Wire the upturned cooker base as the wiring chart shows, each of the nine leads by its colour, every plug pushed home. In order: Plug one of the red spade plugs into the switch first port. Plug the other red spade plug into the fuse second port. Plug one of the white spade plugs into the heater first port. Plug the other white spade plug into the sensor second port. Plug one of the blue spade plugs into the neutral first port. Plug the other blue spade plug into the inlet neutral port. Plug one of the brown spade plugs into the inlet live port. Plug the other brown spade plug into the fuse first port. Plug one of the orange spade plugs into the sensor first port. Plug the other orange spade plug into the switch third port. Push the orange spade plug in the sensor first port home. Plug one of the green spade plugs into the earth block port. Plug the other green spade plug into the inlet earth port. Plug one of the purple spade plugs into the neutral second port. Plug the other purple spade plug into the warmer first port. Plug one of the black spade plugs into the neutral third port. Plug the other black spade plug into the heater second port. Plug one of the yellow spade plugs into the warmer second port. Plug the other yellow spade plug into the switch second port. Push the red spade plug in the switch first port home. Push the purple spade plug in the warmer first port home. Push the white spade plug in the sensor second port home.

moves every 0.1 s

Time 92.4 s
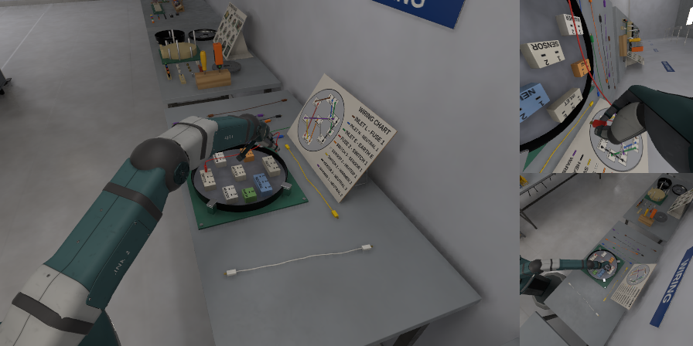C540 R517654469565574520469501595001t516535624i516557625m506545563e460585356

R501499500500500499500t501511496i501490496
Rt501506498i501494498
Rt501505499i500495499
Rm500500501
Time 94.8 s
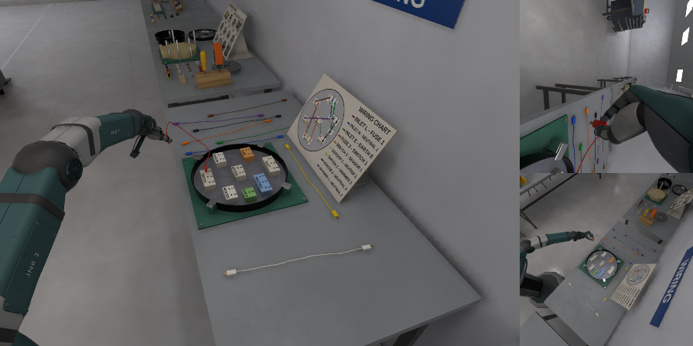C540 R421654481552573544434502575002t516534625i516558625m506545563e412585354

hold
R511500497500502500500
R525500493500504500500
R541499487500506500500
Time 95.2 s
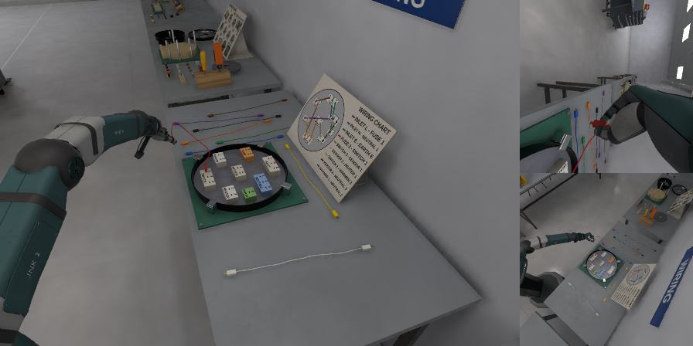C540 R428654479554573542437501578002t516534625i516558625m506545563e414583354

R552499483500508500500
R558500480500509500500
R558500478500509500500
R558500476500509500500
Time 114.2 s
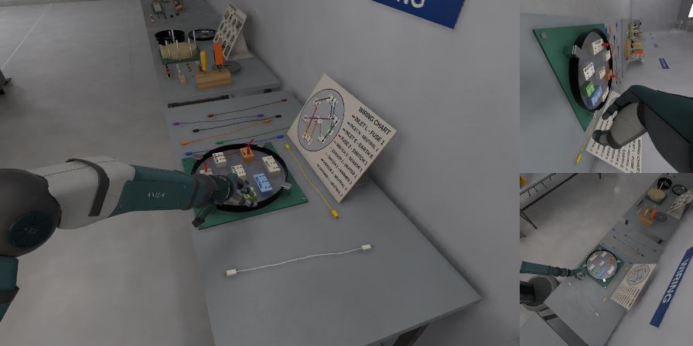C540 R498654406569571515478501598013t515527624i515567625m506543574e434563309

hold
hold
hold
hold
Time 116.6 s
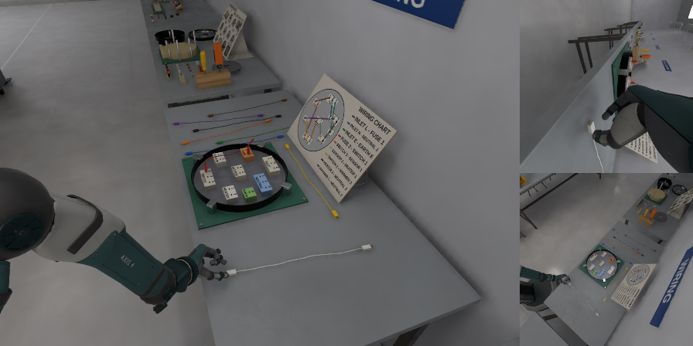C540 R479683369569571514480500598013t515527624i515567625m506543574e434561307

R509507501500502501500t500505499i500495499m500500499
R511511502t500501500i500499500m500501500
R509513501500501500500t500505499i500495499m500500499
R505512501500501500500t500500501i500501500m500500501
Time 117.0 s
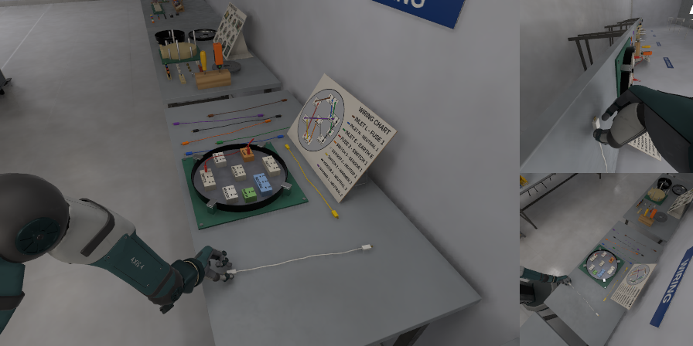C540 R483687369569571513482500598010t515530624i516565625m506544574e437565308

R502510500t500505499i500495499m500500499
Rt500499500i500500501m500500501
Rt502505498i501495499m500500498
Rt502509498i502490498m500500497
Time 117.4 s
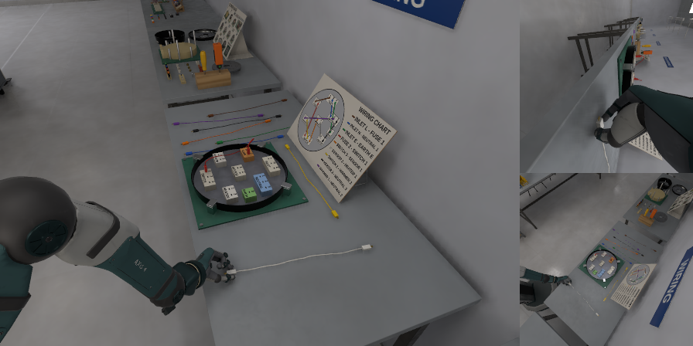C540 R483689370569571513482499598006t515532623i515562625m506544574e438566309

hold
Rt501505499i501493498m500500497
Rt500501500i500496499m500500497
Rt500504499i501493498m500500497
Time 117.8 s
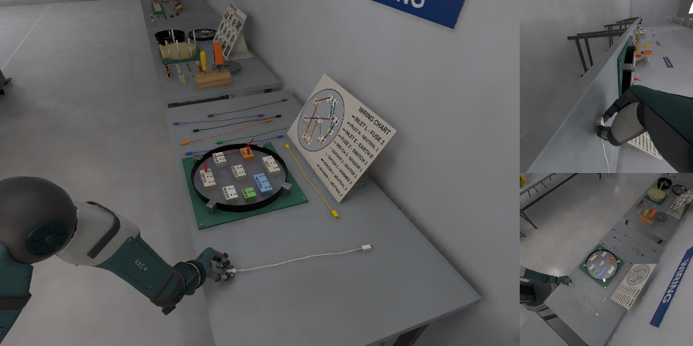C540 R483689370569571513482499598001t515536623i516561624m506544569e438566309

Rt501505499i501492498m500500497
Rt501507498i501491497m500500497
Rm500500497
Ri502490497m500500497
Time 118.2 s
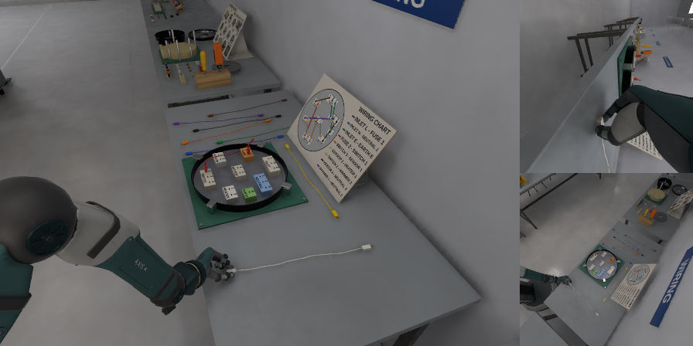C540 R483689370569571513482499598001t515537623i516560624m507544565e438566309

hold
R500504499499501501500t501505499i501492498m500501498
R501502500498503506500t501503499i501494498
R502500501498508513500t501502500i501495499
R503500501498514521500t501502500i501496499
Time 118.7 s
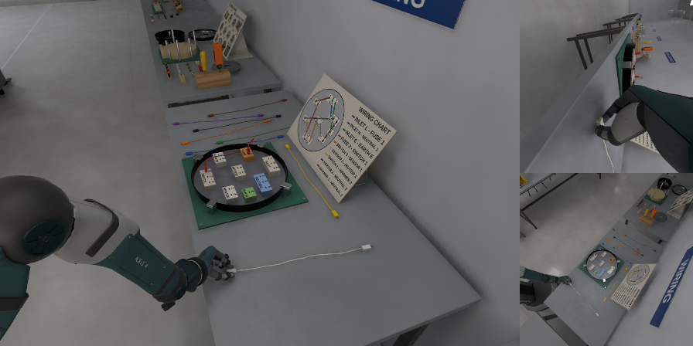C540 R483688370564576509487499599002t515536623i516560624m507545563e437565308

R504500501498519526500t501501500i500497500m500500501
R504501500500523527500i500498500m500500502
R504501500502526526500
R505502499504528524500m500499502
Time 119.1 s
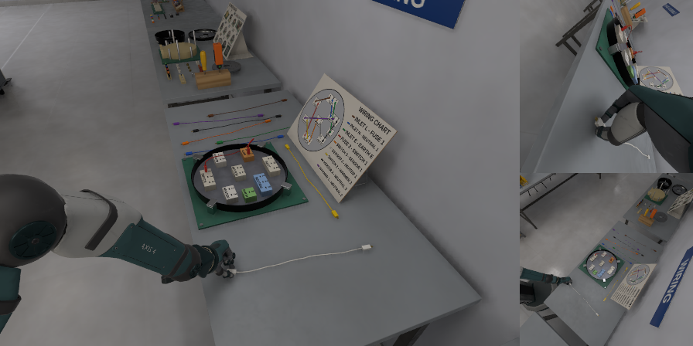C540 R483688370533594495518499598003t514535624i516560625m507545564e438563306

R505503498506529523500t501503500m500499502
R504503497509530521500
R504504497511530519500t502503500m500500502
R503504497513530518500
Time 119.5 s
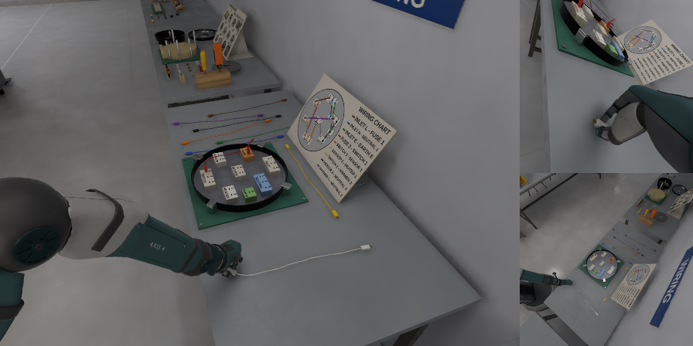C540 R484688370503600500557499582002t513535624i516560625m507544566e440563305

R502504496514530517500t504502499
R502505496517530515500t504503499
R502505495519529514500
R501505495522527512500
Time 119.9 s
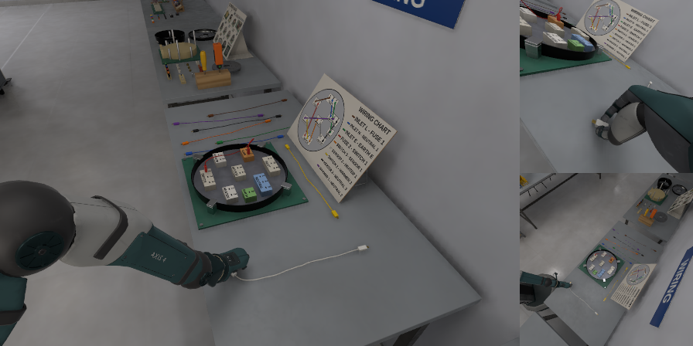C540 R484688370486596525585499552001t514536623i516561625m507544567e441563304

R501506496524526511500
R501507495526524510500
R502508495529522509500
R502509495531519507500
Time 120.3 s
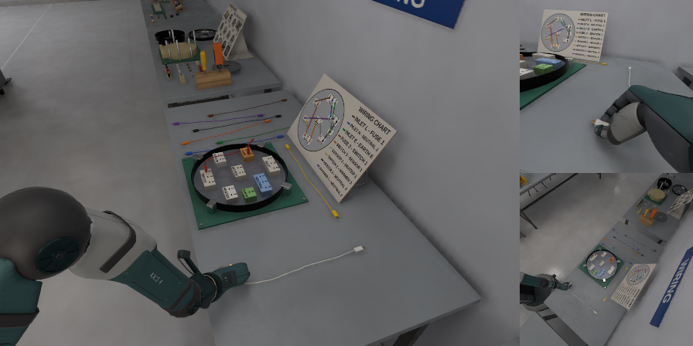C540 R485688370489577562598498520001t517536624i516560625m507544567e444567305

R502509496531516505500
R501508496527511503500
R501507497520507502500
R500505498511504502500
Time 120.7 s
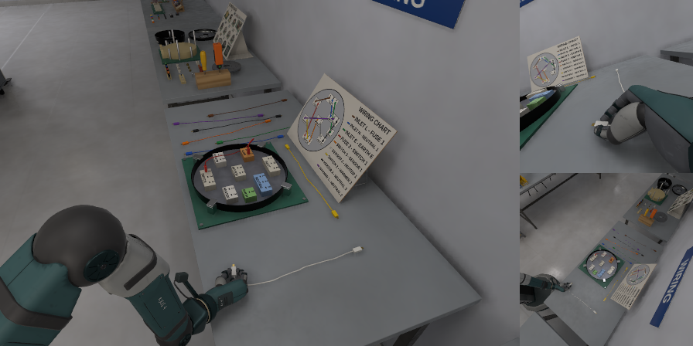C540 R486689369498548588600499503002t517535624i516559625m507544567e449580310

R500503499
Rt499503499m500500501
hold
Rt498506499i500497500
R500501500t499510497i501493498
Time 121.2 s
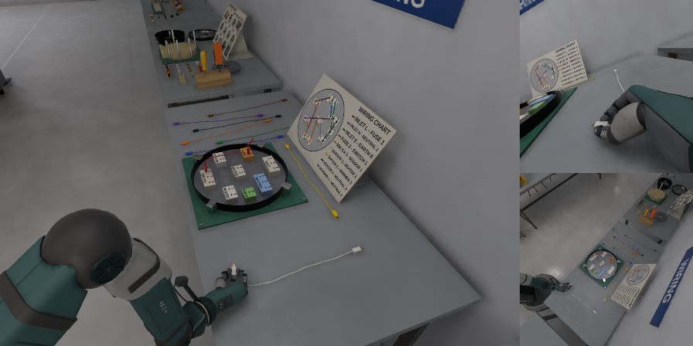C540 R486689369499545589600500501002t517535624i516559625m507544568e450581311

R499499500t499515495i501489496m500500498
R499493500m500500497
R500483501t500512496i502490497
R506469502499500500500t500507498i501494498m500500497
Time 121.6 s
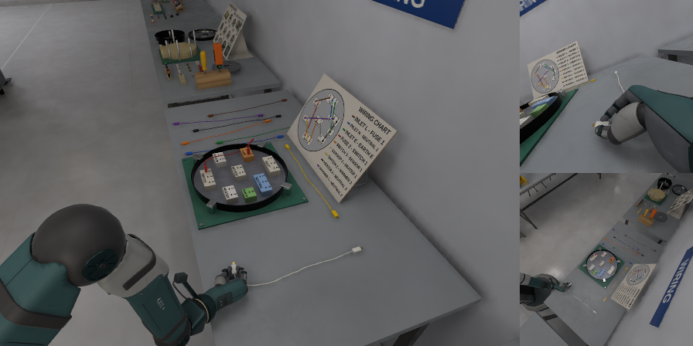C540 R486685369499545589600500501000t515536624i516559625m507544565e449578310

R512457505498501500500t501505499i501495499m500501498
R520448507497501500500t500506498
R525444508496502499500
R529442508496502499500t500506498
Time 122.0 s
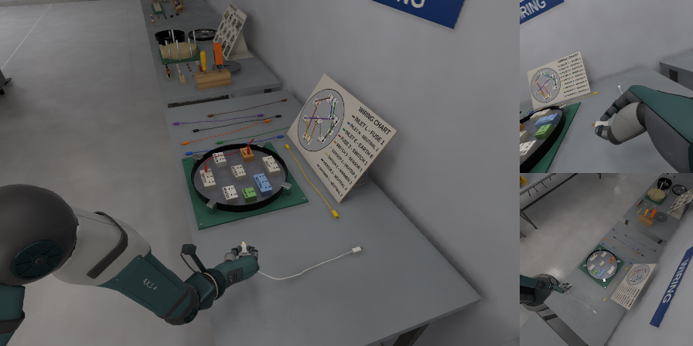C540 R494664372501549587600500500001t515536624i516560626m507545564e443562301

R530442507496502500500m500500501
R529443507496502500500
R530443506496502500500
R531442505496502500500
